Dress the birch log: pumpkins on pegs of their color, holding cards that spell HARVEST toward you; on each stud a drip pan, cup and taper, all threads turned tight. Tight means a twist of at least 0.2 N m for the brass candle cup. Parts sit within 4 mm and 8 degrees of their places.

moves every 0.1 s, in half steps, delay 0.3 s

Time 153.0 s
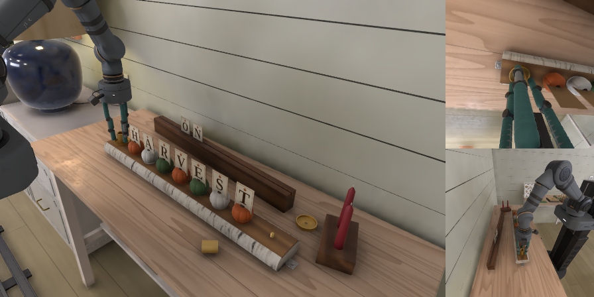C529 R415622490500600500596500529036e398500460

hold
R500502500500542500500
R500502500500584500500
R500502500497600499500
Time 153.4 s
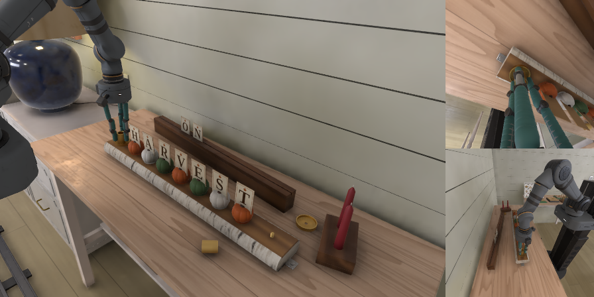C529 R415622490500600500584500554029e398499460

R500502500497600499500
R500502500500598500500
R500502500500598500500e491510491
R500502500500600500500
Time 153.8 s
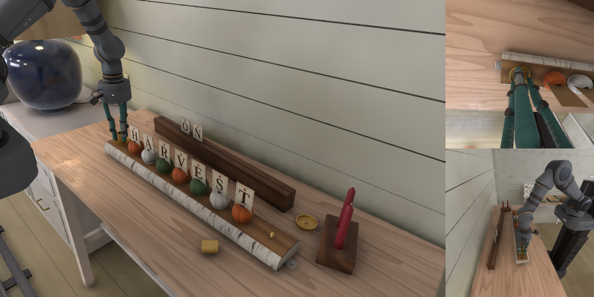C529 R415622490500600500600500506029e397500460

R500502500499600498500
R500502500499600498500
R500502500499600498500
R500502500499598498500
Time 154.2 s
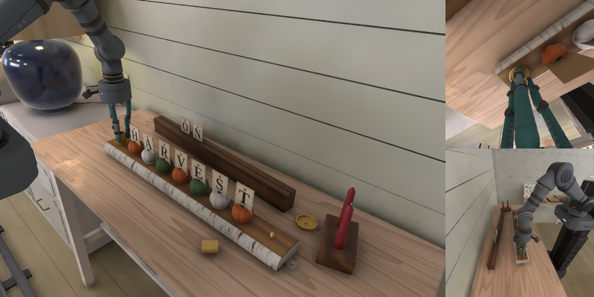C529 R415622490500600500577501436029e396502458

R500502500497598499500
R500502500497600499500
R500502500497600499500
R500502500497598499500e490510494
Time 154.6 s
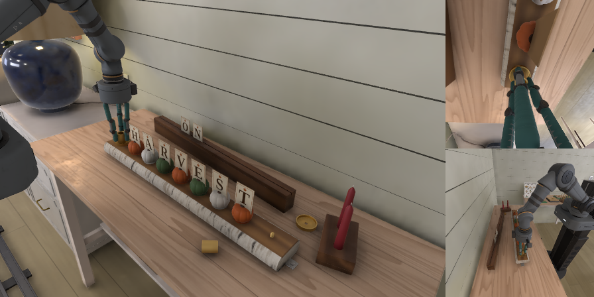C529 R415622490500600501511501401029e395503457

R500502500497596499500
R500502500499590498500
R500502500499584498500
R500502500498582501500
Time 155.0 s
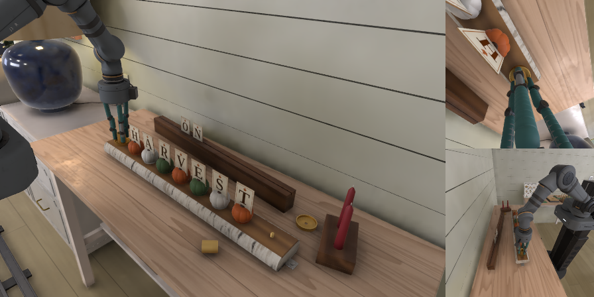C529 R415622490500600501440500420029e393504456

R501502502498582501500
R500502500500582500500
R500502500501576497500
R500500500500548500500
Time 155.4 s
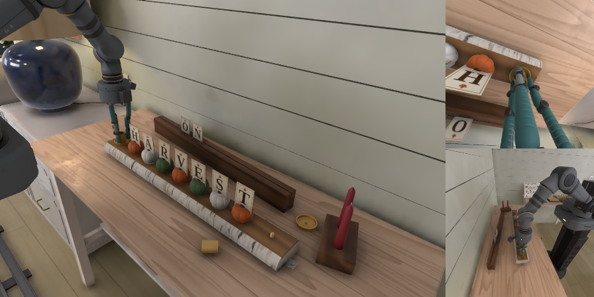C529 R415622490501600500406501465030e392505456

R501500502498518501500
R500500500500506500500
hold
hold
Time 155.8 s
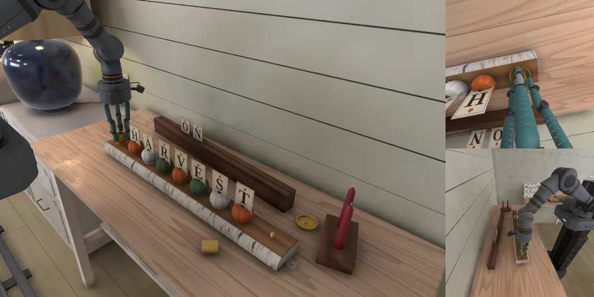C529 R415622490500600500402500521029e391506455

R500500500500502500516
hold
hold
hold
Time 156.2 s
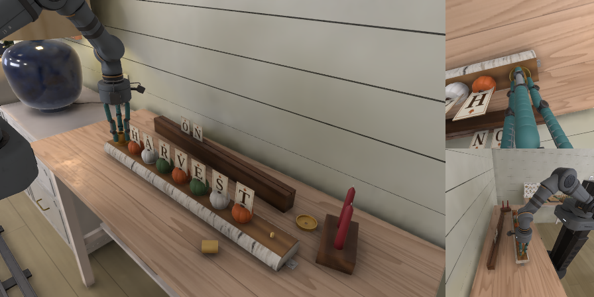C529 R415622490500600500403500522029e391506455

hold
hold
hold
hold
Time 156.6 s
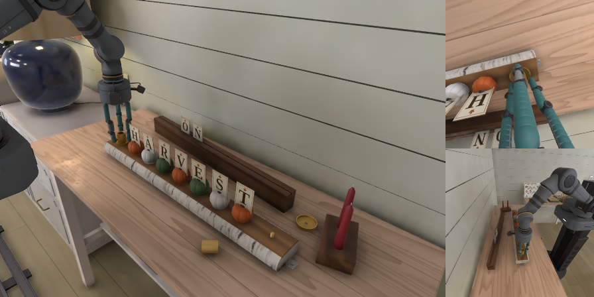C529 R415622490500600500403500523045e392506455

R500468500
R500436500
R500412500
R500402500
R500408500
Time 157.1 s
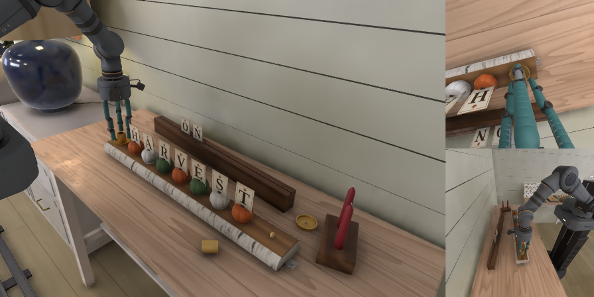C529 R415617490500600500403500523045e391504454

R500426500
R500460500
R500488500
hold
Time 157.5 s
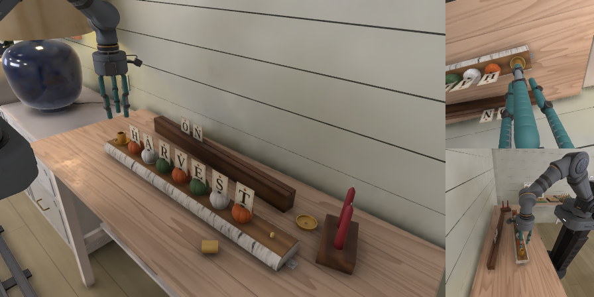C529 R415597490501600501403500523045e387493448

hold
B500499500
B500492500
B500480500
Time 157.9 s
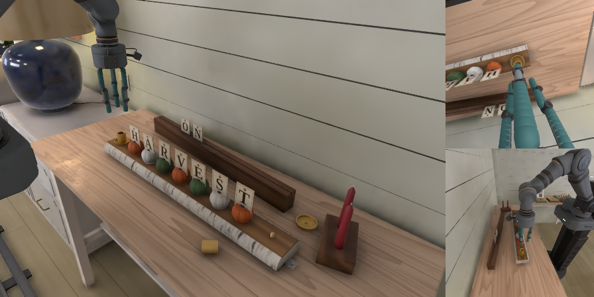C529 R415594490500600500403500523045e387490447

B500467500
B499455501
B499446501
B500441500
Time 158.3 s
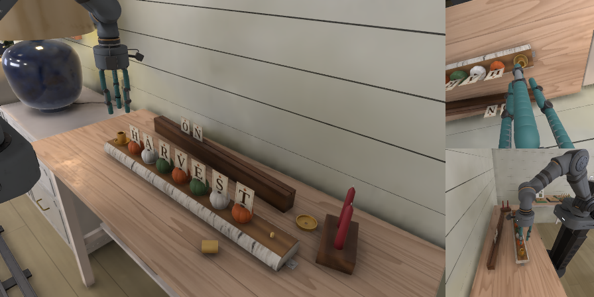C529 R418594487501600500403501523045e390490444

B500440500
B500443501
B499448501
B499457500
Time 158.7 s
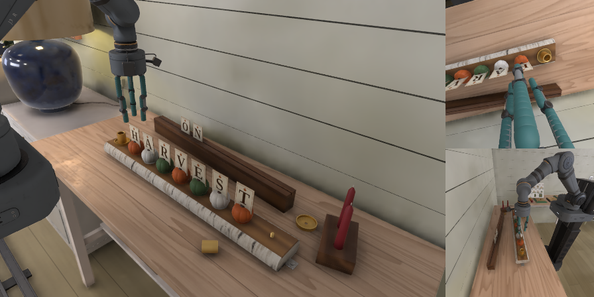C529 R436594470500600500403500523045e406490429

B500468500
B500481500
hold
hold
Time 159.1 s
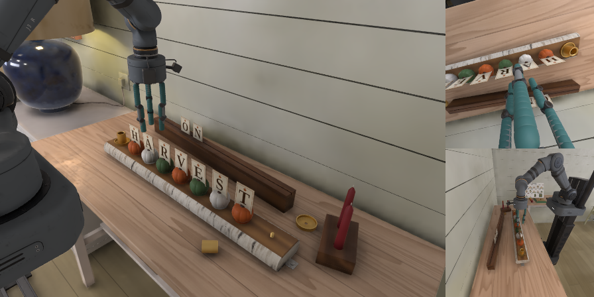C529 R451594456500600500403500523045e423490413

hold
hold
hold
hold
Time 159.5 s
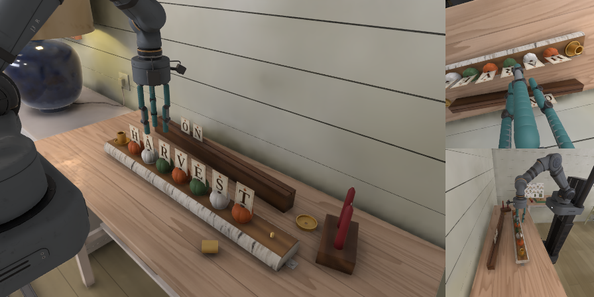C529 R454594453500600500403500523045e427490410

hold
R510492497500490500500e506486499
R524484489500480500526
R534488484500472500500
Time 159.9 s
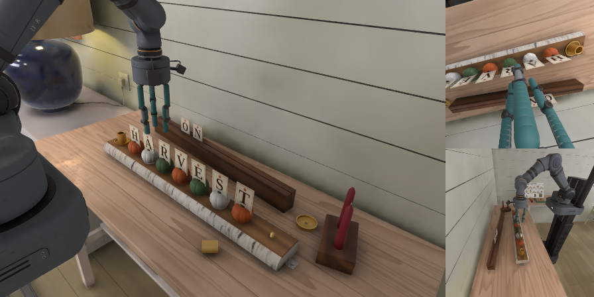C529 R454594453500600500403500523045e427490410

R538498482500466500500
R544506481500464500500
R551510477500464500500
R556510474500464500500
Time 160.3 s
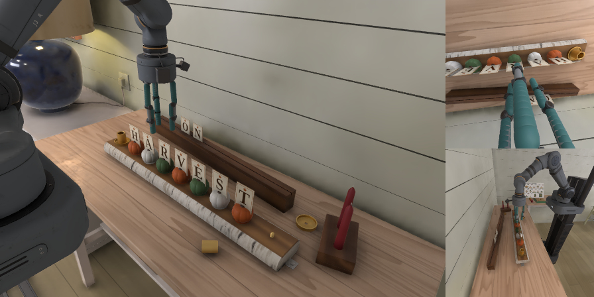C529 R460592450500600500400500506053e429488409

R558510473500464500500
R556512474500464500500
R555512475500464500500
R556512474500464500500
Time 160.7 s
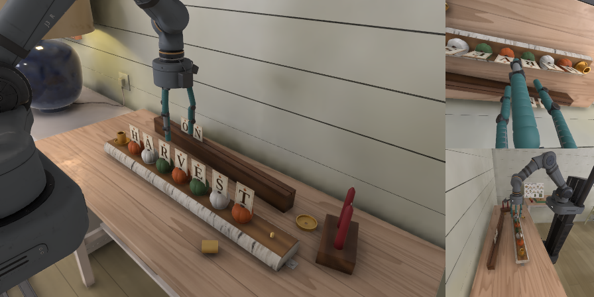C529 R471594445500600500402500478071e437488408

R556512474500464500500
R556512474500464500500
R556512474500464500500
R556510474502464499500
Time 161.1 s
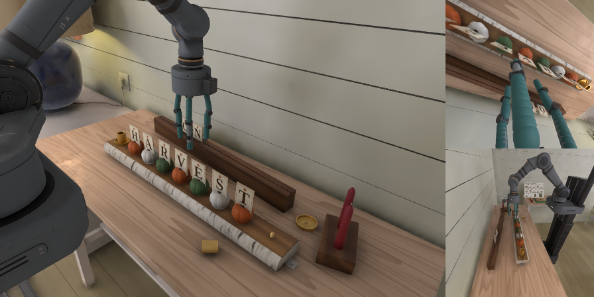C529 R484596439500600500412500452071e446489407

R556510474502464499500
R556512474500464500500
R557512476500464500500
R557512476500464500500
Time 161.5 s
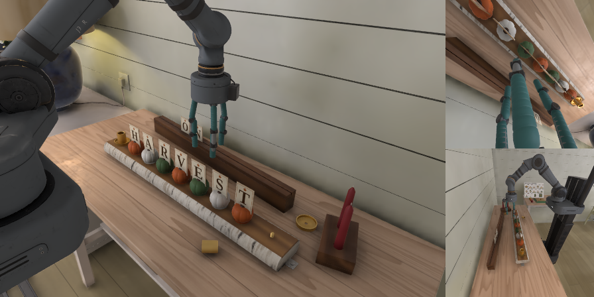C529 R495599434500600500427500432071e456491405

R556512474502464499500
R556510474502464499500
R556510474500464500500
R556512474500464500500
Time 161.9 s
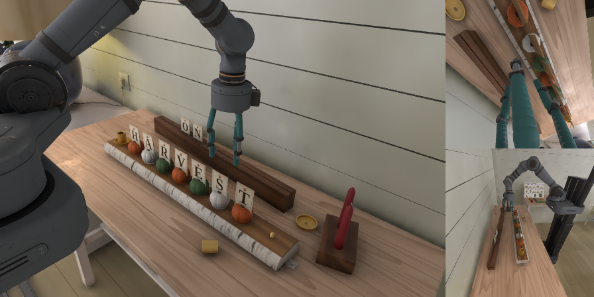C529 R509602427500600500452500413071e466494403

R556512474502464499500
R556512474502464499500
R556512474502464499500
R556512474500464500500
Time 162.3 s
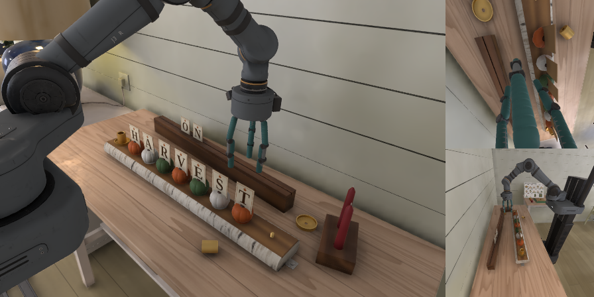C529 R522604422500600500478500402071e477497400

R557512476500464500500e542528486
R556512474502464499500
R555512472502464499500
R556510474502464499500
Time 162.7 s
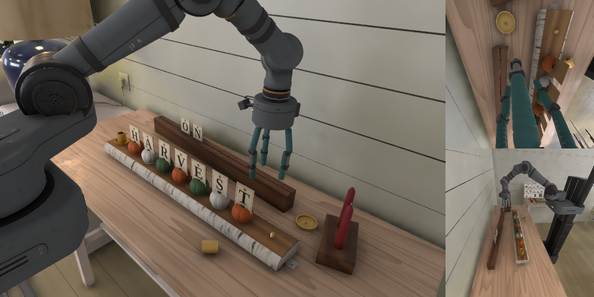C529 R534607416499600500506500400071e487501397

R556512477502464499500
R550516480502464499500
R544520481500464500500
R540522481499464498500
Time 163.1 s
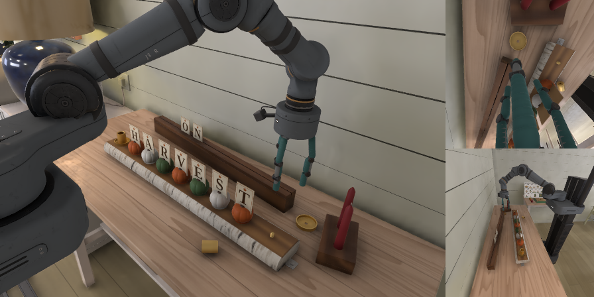C529 R547609410499600500533500406071e497506393

R536526483501464497500
R531536486502466499500
R526544488502466499500
R517544493502470499500
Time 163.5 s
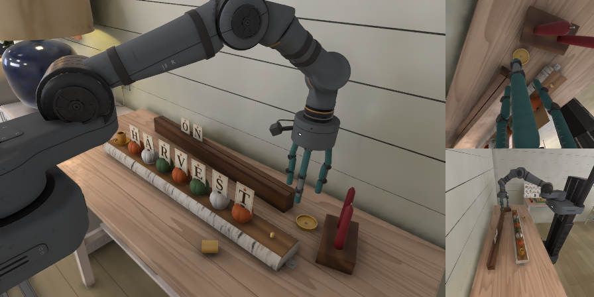C529 R556614405499600500558500419071e506512389

R508536498502476499500
R503520501
R500506500499496498500
hold
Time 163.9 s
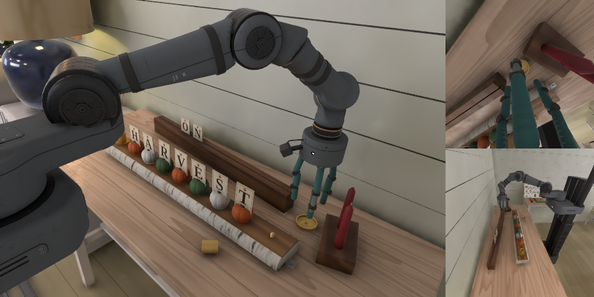C529 R561622403499600500575501434071e512520387

hold
hold
hold
R499500503
hold
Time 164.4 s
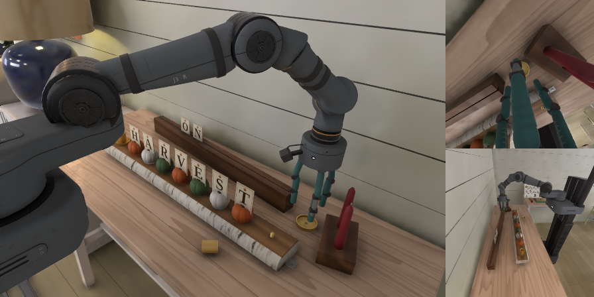C529 R561625403500600500579500438071e513521387

hold
hold
R500524496
R502548492
R503552494
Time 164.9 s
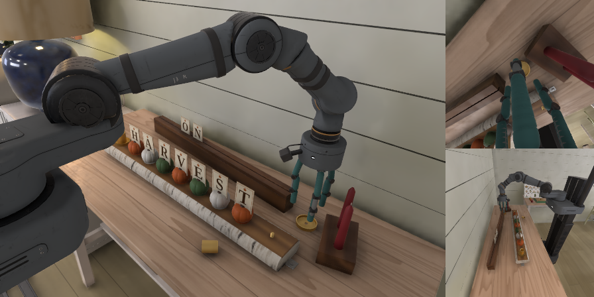C529 R561625403500600500579500438071e513521387

R501542497500500500478
R500524500
R500508500
hold
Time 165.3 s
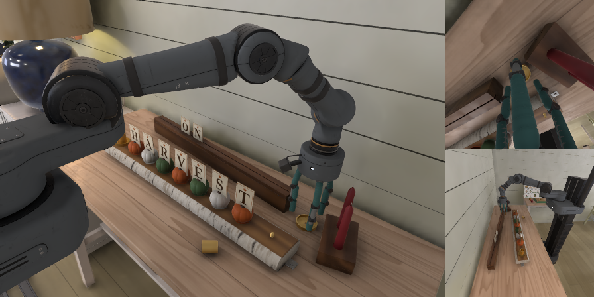C529 R561633402499600500579500438071e514527387

hold
hold
hold
hold
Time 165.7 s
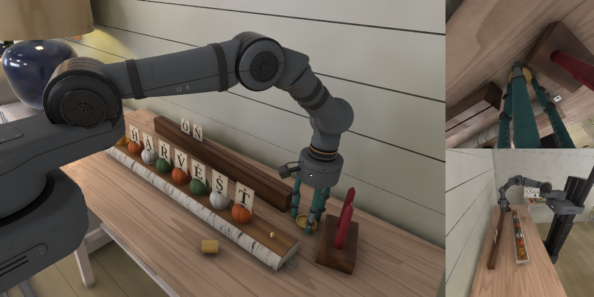C529 R561636402500600500579500438056e515529387

R495474496500506500500
R488446491500512500500
R471436475500522500500
R451444460500530500500
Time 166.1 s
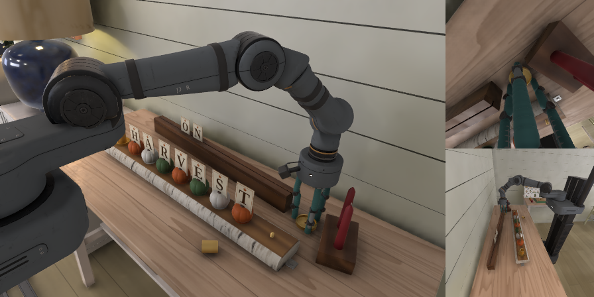C529 R561636402500600500579500438053e515529387

R437454447499534503500e449430478
R427462442499534503500e445438475
R424468439499534503500
R426474440497534504500
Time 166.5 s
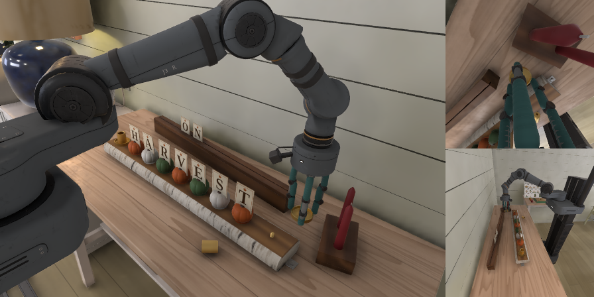C529 R554623396501600501566500424053e509515385

R441488450497530504500
R460502465496522502500
R482506483498512501500
hold
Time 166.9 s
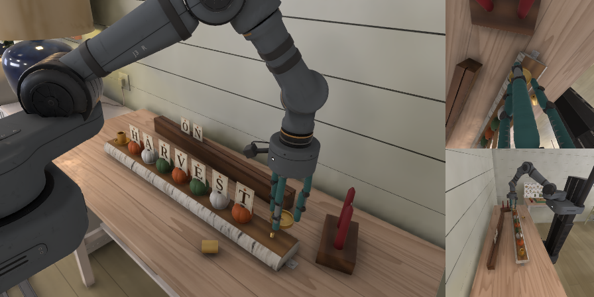C529 R538616383501600501544501410053e497502378

R499500498
hold
R500502500
R500518500
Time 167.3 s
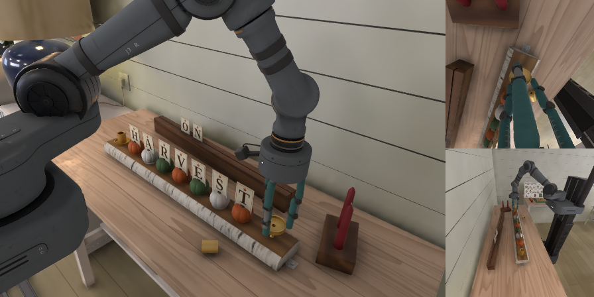C529 R534617379500600500537500407053e494500376

R499532498
R499536498
R500530500
R500516500
R500504500
